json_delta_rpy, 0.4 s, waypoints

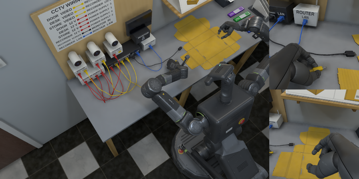R 462 -297 1056, 12 46 -88, 97 -25 0, 14, tips 15 26 125, 15 67 125, 6 43 74, -10 40 66, -21 39 60. L 572 -44 813, 28 -59 -76, -90 -43 0, 0, tips 17 -36 124, 16 -57 125, 6 -44 66, -10 -40 58, -21 -40 53. Base. Camera -77 693 2246, 39 -23 -89, -55 -83 -3

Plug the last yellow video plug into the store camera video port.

{"right": {"position": {"x": 0.1, "y": 0.2, "z": 0.1}, "rotation": {"roll": 0.1, "pitch": -0.1, "yaw": 0.0}, "thumb": {"thumb_x": 0.0, "thumb_y": -0.7, "thumb_z": -0.5}, "index": {"index_x": -0.1, "index_y": -0.5, "index_z": -0.1}, "middle": {"middle_x": -0.4, "middle_y": 0.4, "middle_z": 0.1}, "ring": {"ring_x": -0.1, "ring_y": 0.0, "ring_z": -0.4}, "little": {"little_x": 0.3, "little_y": 0.0, "little_z": 0.1}}, "left": {"position": {"x": -5.9, "y": 11.6, "z": 44.3}, "rotation": {"roll": 0.2, "pitch": 0.1, "yaw": 0.1}, "thumb": {"thumb_x": 0.9, "thumb_y": -12.4, "thumb_z": -4.1}, "index": {"index_x": 1.6, "index_y": 13.0, "index_z": -4.6}, "middle": {"middle_x": 0.0, "middle_y": -1.0, "middle_z": -3.0}, "ring": {"ring_x": -0.7, "ring_y": -1.6, "ring_z": -1.9}, "little": {"little_x": 0.0, "little_y": -1.0, "little_z": -2.0}}, "base": {"forward": 0.0, "left": 0.6, "turn_left": 0.0}}
